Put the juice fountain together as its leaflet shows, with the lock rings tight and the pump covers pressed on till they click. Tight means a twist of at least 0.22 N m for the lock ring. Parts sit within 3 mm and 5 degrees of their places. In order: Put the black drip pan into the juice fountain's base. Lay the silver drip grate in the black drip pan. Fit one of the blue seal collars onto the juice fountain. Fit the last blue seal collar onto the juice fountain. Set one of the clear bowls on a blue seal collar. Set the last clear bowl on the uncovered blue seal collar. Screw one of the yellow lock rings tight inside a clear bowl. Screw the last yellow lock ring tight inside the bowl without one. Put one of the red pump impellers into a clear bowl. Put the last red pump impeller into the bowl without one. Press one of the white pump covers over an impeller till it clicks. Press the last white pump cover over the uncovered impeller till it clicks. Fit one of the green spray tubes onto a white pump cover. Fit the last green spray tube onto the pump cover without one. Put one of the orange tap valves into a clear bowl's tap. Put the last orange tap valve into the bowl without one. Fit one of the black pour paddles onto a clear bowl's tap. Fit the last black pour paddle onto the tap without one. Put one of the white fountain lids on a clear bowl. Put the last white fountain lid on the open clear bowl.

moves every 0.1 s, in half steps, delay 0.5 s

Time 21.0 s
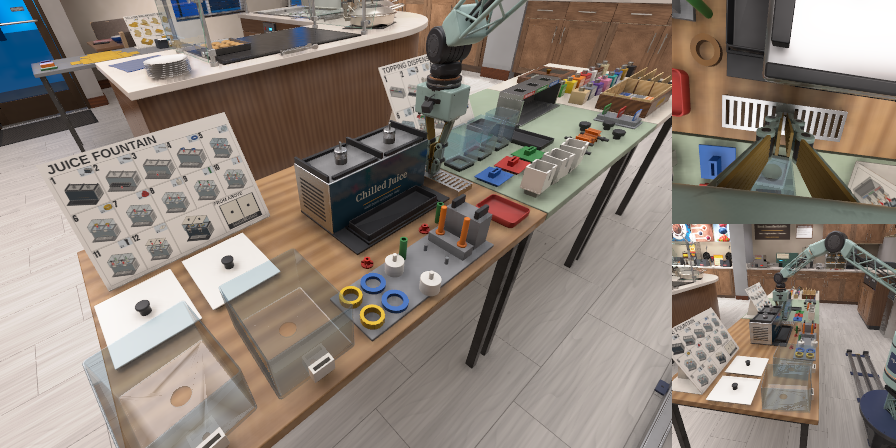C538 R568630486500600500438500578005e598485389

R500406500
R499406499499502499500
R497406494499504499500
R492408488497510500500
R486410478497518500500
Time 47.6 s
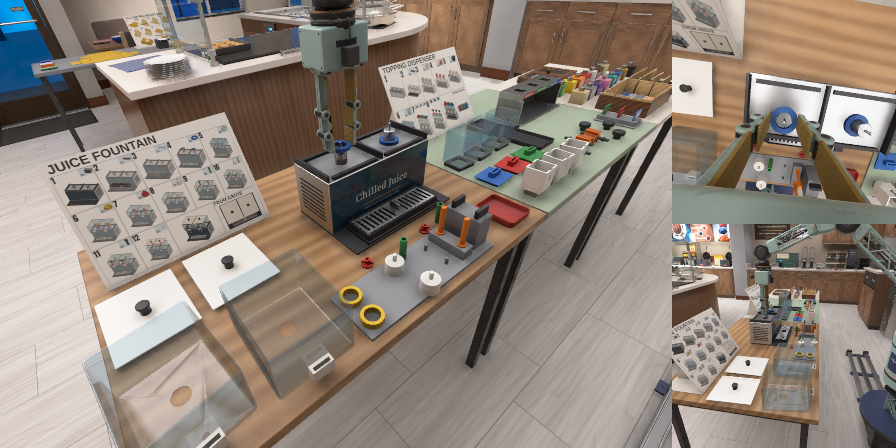C538 R497584444500600500578500562052e565462354

R500512500
R500512500
R500510500
R500510500
R500510500
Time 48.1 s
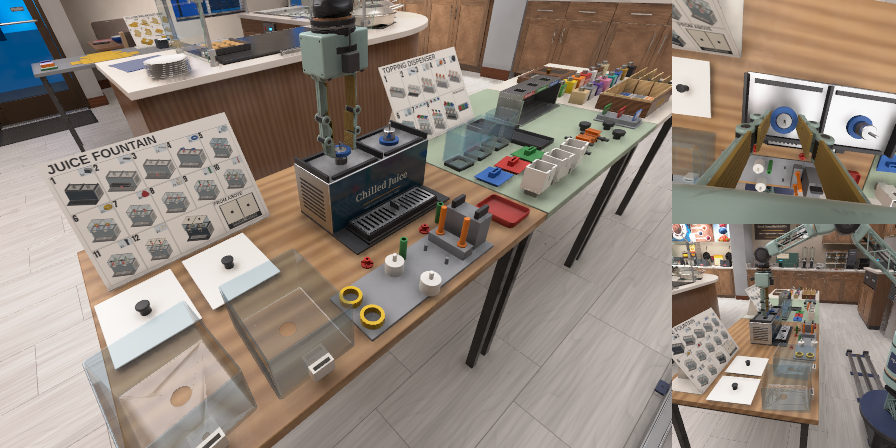C538 R497588444500600500578500562052e564463355

R500510500
R500510500
R500510500
R500510500
R500510500
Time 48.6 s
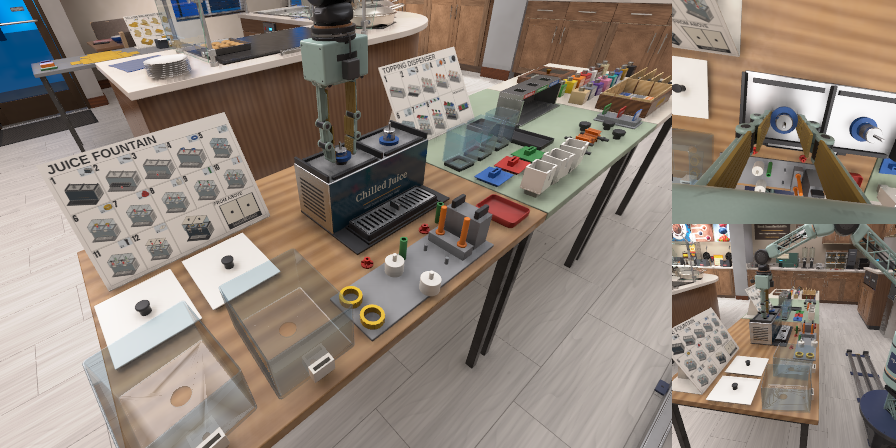C538 R497591443500600500578500562052e564464356

R500510500
R500510500
R500500500500500500490
hold
hold
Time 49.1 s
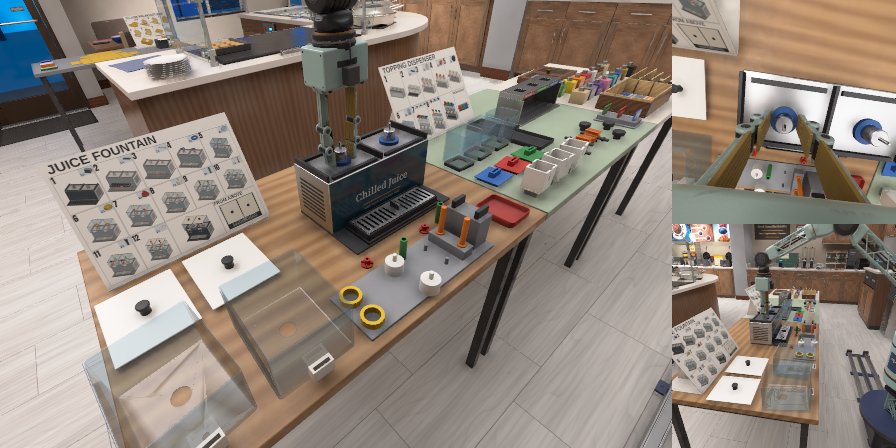C538 R497594444500600500578500562052e563465356

hold
hold
hold
R500500500500500500510
hold
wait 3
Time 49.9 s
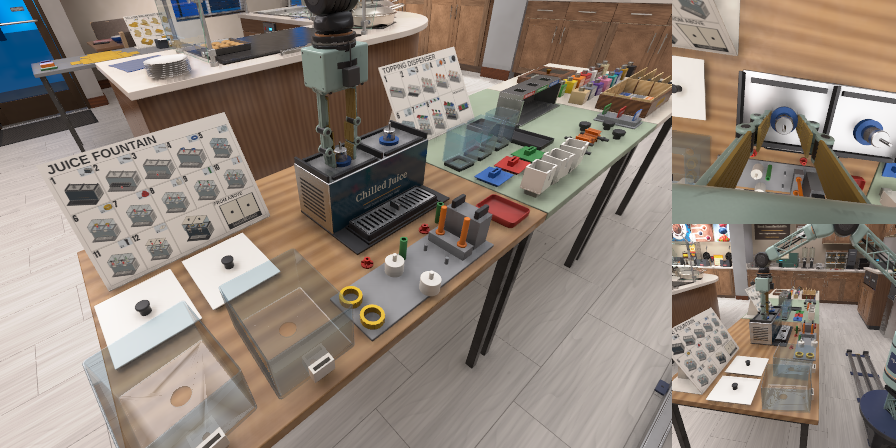C538 R497594444500600500578500562052e563465356

hold
R500488500
R500470500
R500446500
R497432497
R490432482
R479446465499500499460
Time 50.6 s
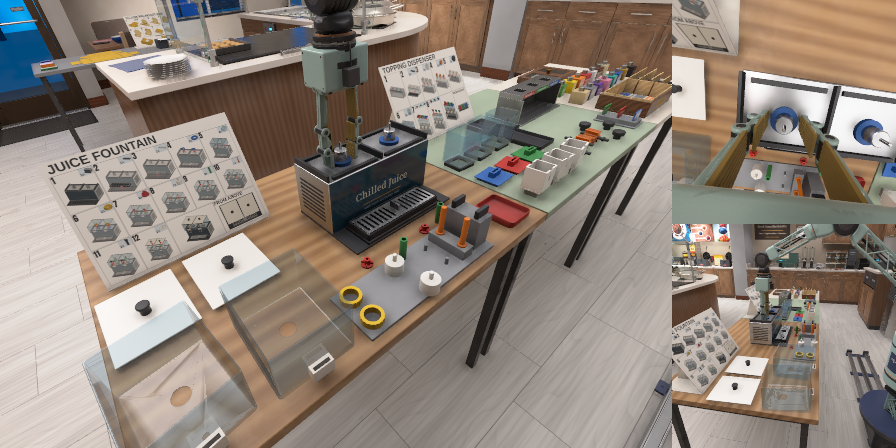C538 R497594444500600500578500562062e563465356

R466470441499498499460
R455492422500498500460
R448506412
R448508409499498499500
R447514411
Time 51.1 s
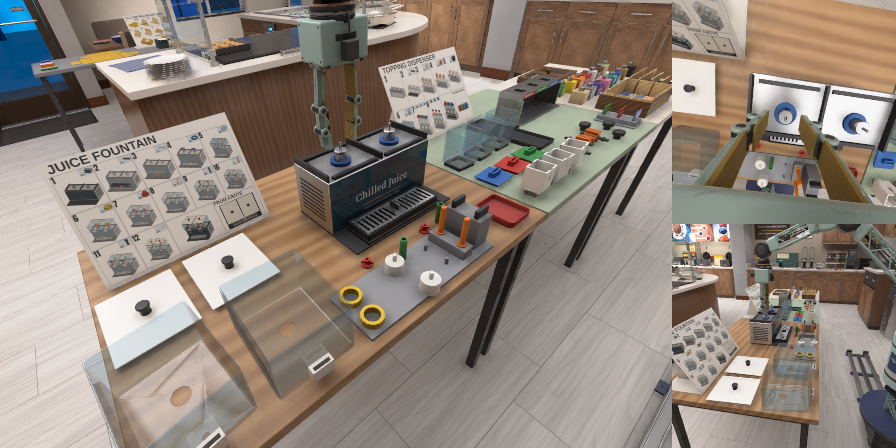C538 R496580442499600500578500562062e565460352

R448514409497498500500
R448514409499498501500
R450516411499498501500
R448514409497498500500
R447514411497498500500
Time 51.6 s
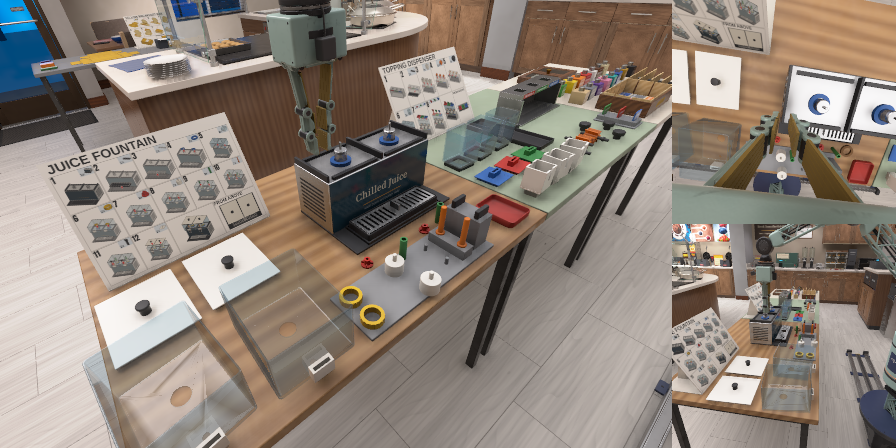C538 R484577421500600501577500563020e561453339

R448516409
R450514411497496503500
R450514411
R450516411
R447516411497498500500
